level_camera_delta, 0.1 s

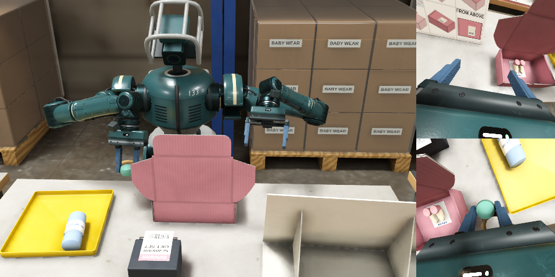R -257 692 1161, -7 92 -39, -99 -1 16, 40. L 171 638 1220, -15 59 -80, -98 0 18, 107. Base. Camera 827, -1 45 89, 100 1 0

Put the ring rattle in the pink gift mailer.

R551505496501510499491 L500500500500500500500
